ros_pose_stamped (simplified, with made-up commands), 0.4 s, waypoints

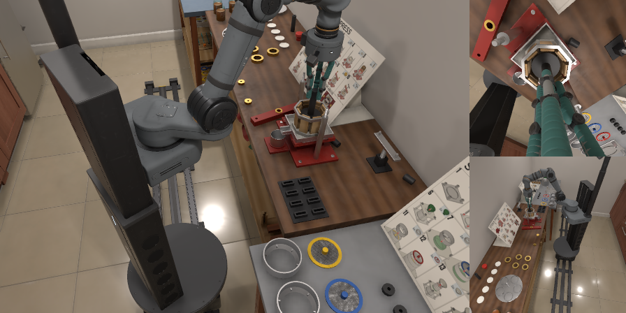R 527 -159 1008, -1 0 -100, 90 -44 0, 20. Base. Camera -219 -708 1648, 42 55 -72, 79 -62 -1
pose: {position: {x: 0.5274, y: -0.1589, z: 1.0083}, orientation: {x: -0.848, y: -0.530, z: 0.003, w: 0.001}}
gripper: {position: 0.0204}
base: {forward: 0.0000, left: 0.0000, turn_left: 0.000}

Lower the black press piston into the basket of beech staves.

pose: {position: {x: 0.5270, y: -0.1591, z: 0.9676}, orientation: {x: -0.848, y: -0.530, z: 0.002, w: 0.001}}
gripper: {position: 0.0109}
base: {forward: 0.0000, left: 0.0001, turn_left: 0.000}
